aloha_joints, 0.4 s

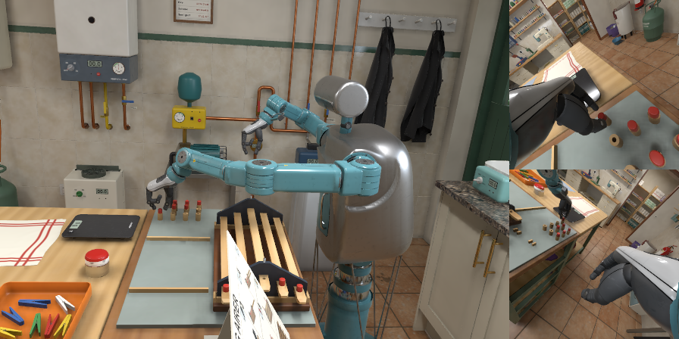R joints 98 83 -60 137 88 -77 51, 414 -268 1048, -2 17 -99, 99 14 0, 14, tips 15 27 125, 15 67 126, 7 43 74. L joints 100 10 -91 51 67 -57 56, 726 60 924, 1 -17 -98, -100 -7 0, 12, tips 15 -28 125, 15 -65 125, 6 -44 74. Torso joints 230. Base. Camera 448 1413 1516, -3 -95 -31, -100 1 6
[1.746, 0.175, -1.586, 0.898, 1.165, -0.996, 0.973, 0.13, 0.015, -0.028, 0.125, 0.015, -0.065, 0.125, 0.006, -0.044, 0.074, 1.716, 1.440, -1.044, 2.387, 1.538, -1.347, 0.898, 0.14, 0.015, 0.027, 0.125, 0.015, 0.067, 0.126, 0.007, 0.043, 0.074, 0.230, 0.000, 0.000, 0.000]

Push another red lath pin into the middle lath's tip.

[1.723, 0.174, -1.590, 0.897, 1.148, -0.978, 0.983, 0.13, 0.015, -0.027, 0.125, 0.015, -0.066, 0.125, 0.006, -0.044, 0.074, 1.717, 1.440, -1.044, 2.387, 1.538, -1.347, 0.898, 0.14, 0.015, 0.027, 0.125, 0.015, 0.067, 0.126, 0.007, 0.043, 0.074, 0.230, 0.000, 0.000, 0.000]
